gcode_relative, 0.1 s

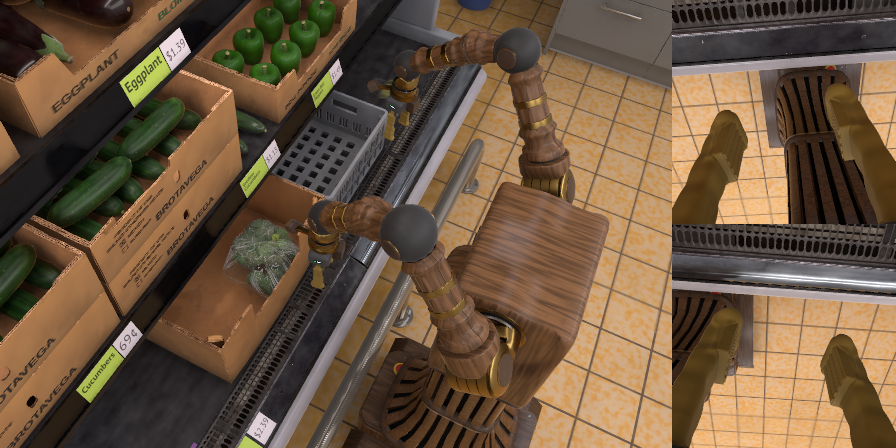R 453 -367 310, 1 1 -100, -19 -98 -2, 55. L 430 108 276, 1 -1 -100, 19 -98 1, 55. Camera 112 780 1493, 23 -54 -81, -89 -45 4

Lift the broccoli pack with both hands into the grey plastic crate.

T1 G91 G1 X4.1 Y2.1 Z-6.9 A0.3 B-0.1 C-7.6 S55.4
T2 G91 G1 X7.4 Y5.6 Z-3.7 A-0.9 B-0.8 C7.7 S55.0
